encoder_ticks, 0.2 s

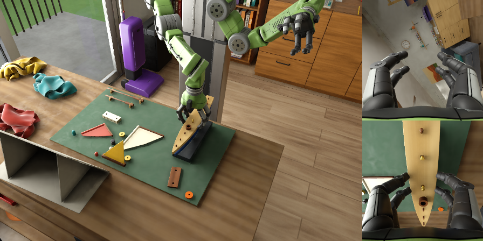R joints -46 33 21 42 141 118 95, 470 204 134, 0 1 -100, -1 100 1, 52, tips 18 -33 146, 18 34 146, -18 34 146, -18 -33 146. L joints 88 -22 50 110 122 -112 -35, 341 481 494, 100 1 -9, -8 50 -86, 60, tips 18 38 147, 18 -38 147, -18 -38 146, -18 38 146. Torso joints 814. Base. Camera 1243 534 935, -65 -32 -69, -45 89 1
1530,2422,2290,2527,3651,3390,3131,52,18,-33,146,18,34,146,-18,34,146,-18,-33,146,3050,1801,2617,3300,3434,768,1652,60,18,38,147,18,-38,147,-18,-38,146,-18,38,146,814,0,0,2048

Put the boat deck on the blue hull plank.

1530,2428,2270,2523,3666,3362,3146,37,18,-10,139,18,1,135,-18,2,136,-18,-2,136,3050,1801,2617,3300,3435,768,1652,60,18,38,147,18,-38,147,-18,-39,146,-18,38,146,814,0,0,2048
